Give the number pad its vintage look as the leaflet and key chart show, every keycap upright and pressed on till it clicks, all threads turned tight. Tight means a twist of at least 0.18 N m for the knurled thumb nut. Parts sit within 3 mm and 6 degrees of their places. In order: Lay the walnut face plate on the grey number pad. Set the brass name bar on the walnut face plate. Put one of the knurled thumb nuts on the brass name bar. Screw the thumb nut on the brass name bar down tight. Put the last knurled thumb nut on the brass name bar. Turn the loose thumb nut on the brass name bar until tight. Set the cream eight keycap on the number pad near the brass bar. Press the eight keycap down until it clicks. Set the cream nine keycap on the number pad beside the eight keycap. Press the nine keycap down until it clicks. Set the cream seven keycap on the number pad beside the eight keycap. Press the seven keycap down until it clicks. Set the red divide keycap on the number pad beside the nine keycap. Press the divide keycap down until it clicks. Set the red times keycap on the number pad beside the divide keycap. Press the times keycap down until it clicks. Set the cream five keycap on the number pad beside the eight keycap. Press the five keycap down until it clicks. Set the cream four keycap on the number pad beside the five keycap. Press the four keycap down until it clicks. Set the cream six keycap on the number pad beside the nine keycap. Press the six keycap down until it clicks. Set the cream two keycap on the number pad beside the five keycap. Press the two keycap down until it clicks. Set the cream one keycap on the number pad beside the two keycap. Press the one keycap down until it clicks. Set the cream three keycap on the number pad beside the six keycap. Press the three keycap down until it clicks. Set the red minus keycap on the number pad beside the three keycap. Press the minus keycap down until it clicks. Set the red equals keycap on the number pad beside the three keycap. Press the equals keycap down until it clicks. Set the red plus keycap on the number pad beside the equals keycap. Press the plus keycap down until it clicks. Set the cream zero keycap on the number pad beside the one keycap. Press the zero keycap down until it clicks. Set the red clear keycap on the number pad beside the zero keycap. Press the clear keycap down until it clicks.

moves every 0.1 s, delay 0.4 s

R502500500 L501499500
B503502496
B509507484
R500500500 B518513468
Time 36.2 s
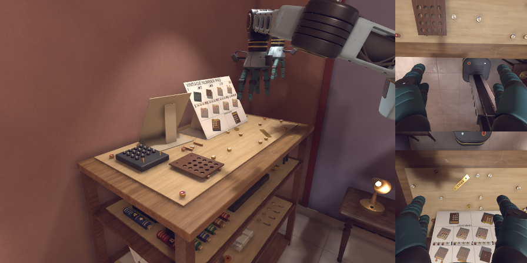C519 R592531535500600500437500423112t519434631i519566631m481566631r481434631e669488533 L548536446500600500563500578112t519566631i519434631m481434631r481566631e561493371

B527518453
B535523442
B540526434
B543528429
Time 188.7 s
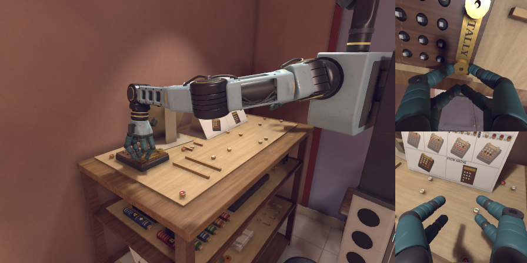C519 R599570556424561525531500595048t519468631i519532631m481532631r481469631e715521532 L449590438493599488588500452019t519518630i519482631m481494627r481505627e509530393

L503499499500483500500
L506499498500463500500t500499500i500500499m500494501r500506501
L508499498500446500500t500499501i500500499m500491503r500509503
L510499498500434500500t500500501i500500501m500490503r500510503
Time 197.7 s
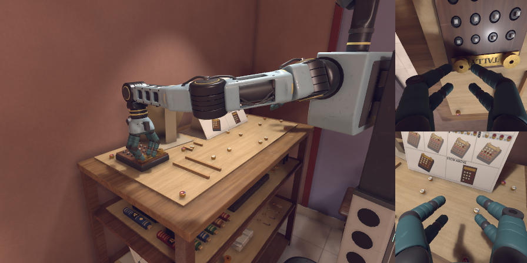C519 R599570556424561525531500595048t519468631i519532631m481532631r481469631e715521532 L455589439510599491565500576029t519523631i519478632m481478631r481521631e508530395

L497497509500426500500
L495498508501427500500
L494499506501427500500
L492499504501427500500
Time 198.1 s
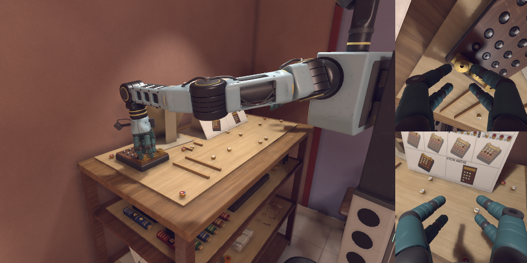C519 R599570556424561525531500595048t519468631i519532631m481532631r481469631e715521532 L456588442514599500499500600029t519523631i519478632m481478631r481522631e509531394

L491499502500426500500
L491499501500426500500
L491499499500426500500
L492499497501427500500e500494496
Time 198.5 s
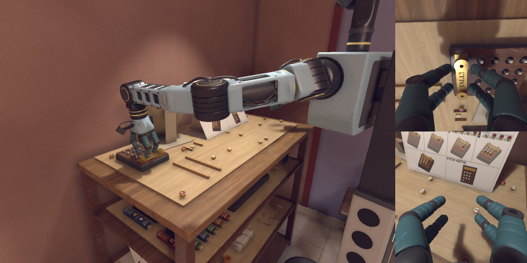C519 R599570556424561525531500595048t519468631i519532631m481532631r481469631e715521532 L454588446508599511419500559029t519523631i519478632m481478631r481522631e509530391

L493499494501427500500e500495497
L494499493501426500500
L495499491500426500500
L497499490500426500500
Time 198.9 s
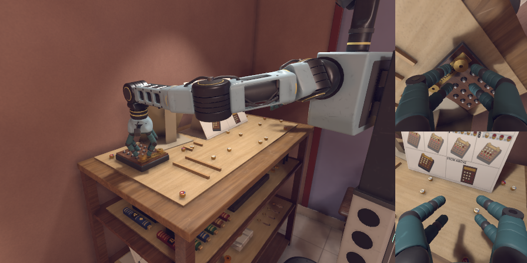C519 R599570556424561525531500595048t519468631i519532631m481532631r481469631e715521532 L450588446497599513402500479029t519523631i519478632m481478631r481522631e510530389

L499499490500427500500
L501500490500431501500
L502501491500440501500
L502501493500456500500
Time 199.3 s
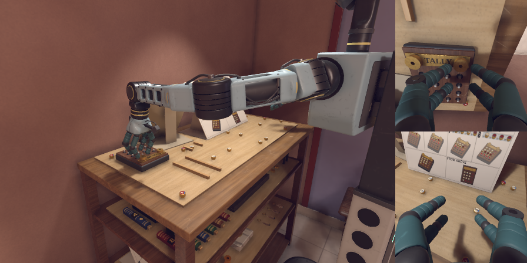C519 R599570556424561525531500595048t519468631i519532631m481532631r481469631e715521532 L448588445489599508441500420029t519523631i519478632m481478631r481522631e510529388

L502501496500474500500
hold
hold
hold
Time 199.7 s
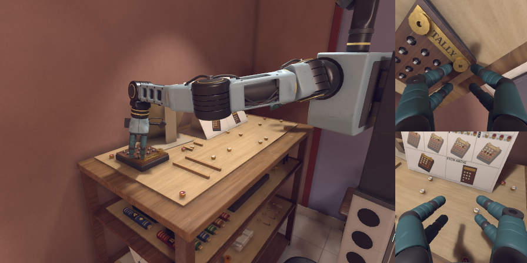C519 R599570556424561525531500595048t519468631i519532631m481532631r481469631e715521532 L447588441486599497525500403029t519523631i519478632m481478631r481522631e510529389

hold
L501499500500501500500t500494499i500506499m500504500r500495500
L501499500500502500500
Lt500495500i500506499m500504500
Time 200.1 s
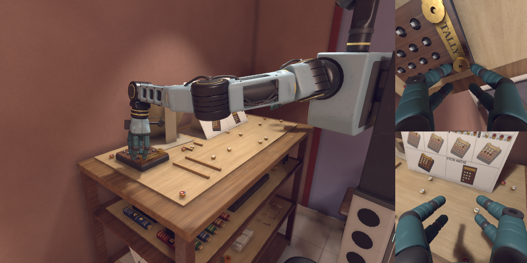C519 R599570556424561525531500595048t519468631i519532631m481532631r481469631e715521532 L447588440488599494546500411029t519523631i519478632m481478631r481522631e509530390

L501499500500503500500t500496500i500505500m500504500r500495500
Lt500496500i500505500m500504500r500495500
L501499500500503501500t500495500m500504500
L501499500500503501500t500496500i500505500m500504500r500495500
L501499500500504500500t500496500i500505500m500504500r500495500
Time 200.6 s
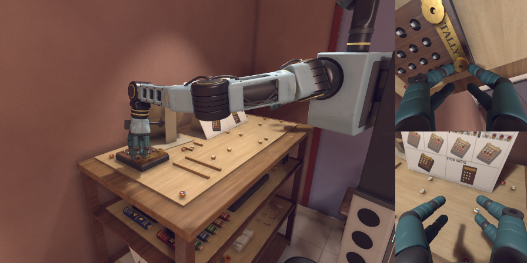C519 R599570556424561525531500595048t519468631i519532631m481532631r481469631e715521532 L447588440488599494545500411019t519517631i519482631m481482631r481518631e509530390

L500500500500507500500t500495500i500505500m500504500
L500501501500514500500t500495500i500506500m500504500r500495500
L500502504500531500500t499500500i500501499m500504500r500495500
L500502507500550500500i500501499m500504500r500495500
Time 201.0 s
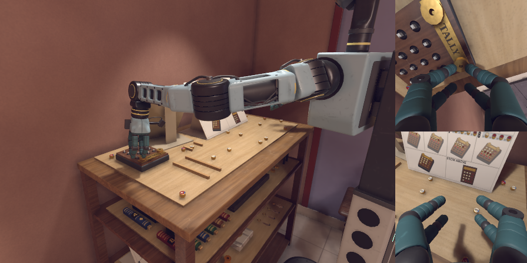C519 R599570556424561525531500595048t519468631i519532631m481532631r481469631e715521532 L447588440487599494542500409011t519513631i519486631m481486631r481513631e510530390

L501502509500564500500m500502500
L502501509500571500500t500489496i500515494m500511495r500489494
L504501509500573500500t500481491i500527486m500522487r500478486
L506501508500573501500t501475487i500536478m500531479r500470478
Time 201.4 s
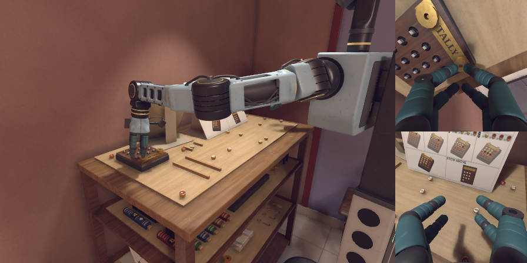C519 R599570556424561525531500595048t519468631i519532631m481532631r481469631e715521532 L447588441486599496528500404008t519511632i519487632m481490631r481508631e510530390

L508501507500574501500t500475486r500472479
L509501505500574501500m500529480
L510501503500574500500t500475486
L511501502500573500500
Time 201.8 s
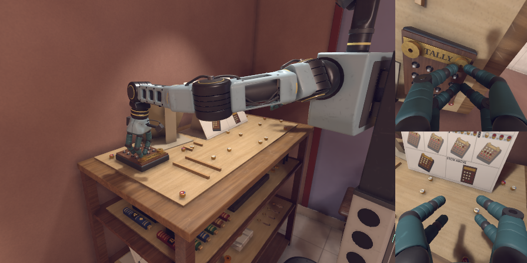C519 R599570556424561525531500595048t519468631i519532631m481532631r481469631e715521532 L447588444488599506456500410008t518511631i519487631m481493630r481504630e510529388

L511501499500573500500
L511501497500573500500
L511501495501574500500e497499509
L510501493501574500500
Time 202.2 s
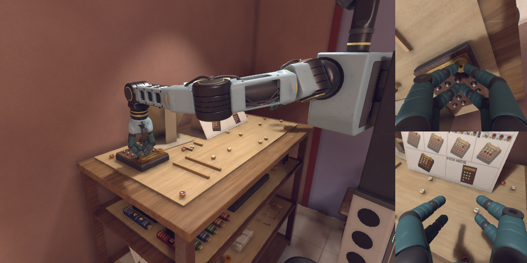C519 R599570556424561525531500595048t519468631i519532631m481532631r481469631e715521532 L450588446496599513404500471008t518511631i519488631m481493630r481503629e510530389

L508501492501574500500
L507501491500573500500
L505501490500573500500
L503501489500573500500
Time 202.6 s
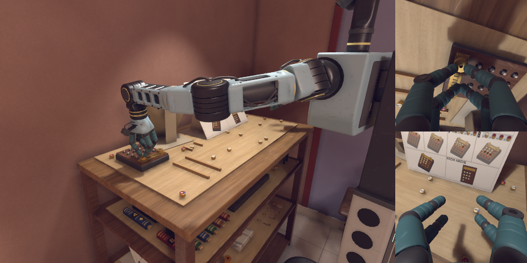C519 R599570556424561525531500595048t519468631i519532631m481532631r481469631e715521532 L453588446507599512414500550008t518512631i519488632m481493630r481503629e509530391

L500501489500573500500
L498501489500573500500
L496501490500574499500
L495501491500572499500
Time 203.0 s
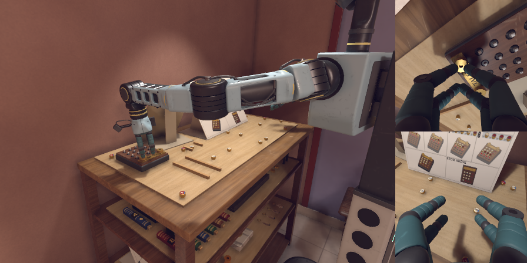C519 R599570556424561525531500595048t519468631i519532631m481532631r481469631e715521532 L455588444513599504468500595008t518512631i519488632m481493630r481503629e509530394

L494501493499565499500
L494501494500554500500
L496501496500535500500
L498501497500519500500
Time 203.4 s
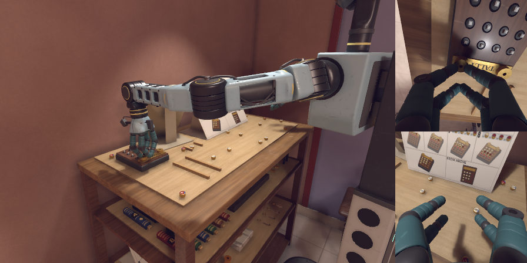C519 R599570556424561525531500595048t519468631i519532631m481532631r481469631e715521532 L455588440511599493556500583008t518511631i519488632m481493630r481503629e508530395

hold
hold
hold
hold
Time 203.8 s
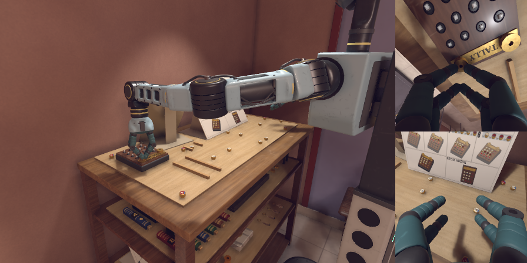C519 R599570556424561525531500595048t519468631i519532631m481532631r481469631e715521532 L453588438504599487594500533008t518511631i519488632m481493630r481503629e508530395

L499501498500508500500
L498501498500519500500
L495501498499536500500
L493501499499549500500
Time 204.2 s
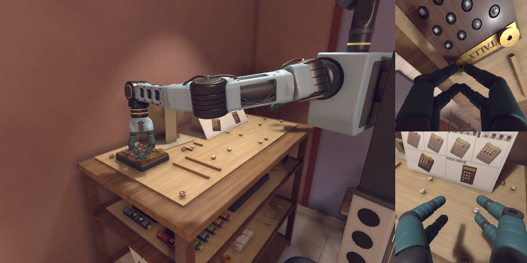C519 R599570556424561525531500595048t519468631i519532631m481532631r481469631e715521532 L453588438503599487596501527008t519511631i519488632m481493630r481503629e508530395

L493501500499553500500
L493501501500549500500
L495501501500534500500
hold
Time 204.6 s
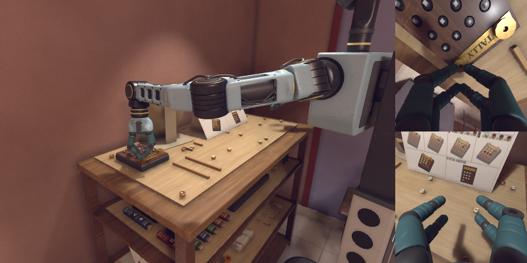C519 R599570556424561525531500595048t519468631i519532631m481532631r481469631e715521532 L452588438500599487600501503008t519511631i519488632m481493630r481503629e509530394

hold
hold
hold
hold
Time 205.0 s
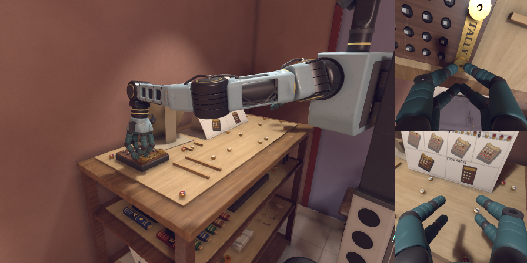C519 R599570556424561525531500595048t519468631i519532631m481532631r481469631e715521532 L449588438493599488590501456008t520511631i519488632m481493630r481503629e509529392

Lt499478488i500533480m500525483r500476483
Lt499490494i500517490m500510493r500492493
Lt499505499i500498498m500492500r500511500
Lt499510500i500490500m500485502r500518502
Lt499511500i500488500m500485502
Lt499511501i500490501
Li500496500
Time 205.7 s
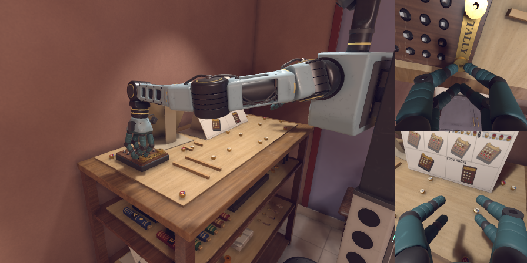C519 R599570556424561525531500595048t519468631i519532631m481532631r481469631e715521532 L449588438493599488588501453008t521512631i519488632m481493629r481504629e509529392

Lt499501500
L502498499500496500500t499498500
L503497499500488500500t500498500
L505496498500475500500
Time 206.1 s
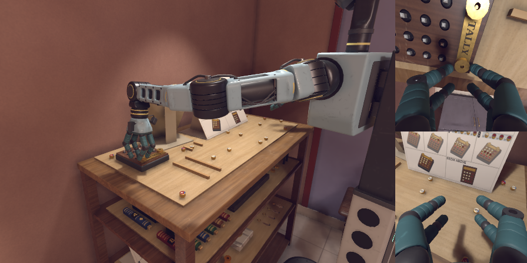C519 R599570556424561525531500595048t519468631i519532631m481532631r481469631e715521532 L449589439493599488588501452027t519522631i519479631m481480631r481520631e509529392

L507497498500461500500
L508498498500450500500
L509499499500445500500
L509499501500443500500
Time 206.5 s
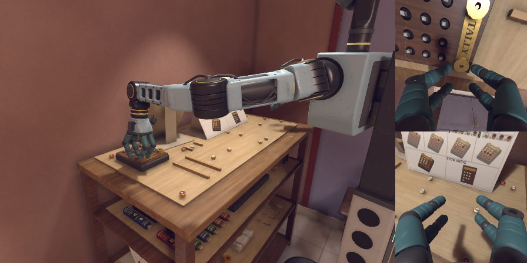C519 R599570556424561525531500595048t519468631i519532631m481532631r481469631e715521532 L449588438493599488590501456029t518523631i519478631m481478631r481521631e509529392

L509499502500442500500
L509500503500444500500
L508501503500448500500e499498503
L506502503500460500500
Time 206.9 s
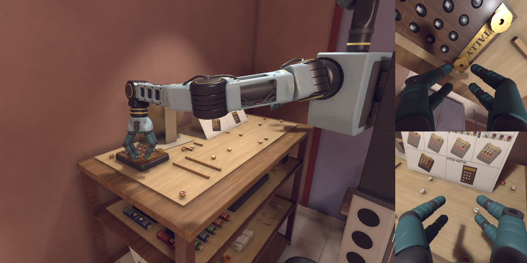C519 R599570556424561525531500595048t519468631i519532631m481532631r481469631e715521532 L451588438500599487600500504028t519522631i519478631m481478631r481521631e509530394

L503501501500476500500
hold
hold
L501499500500499500500
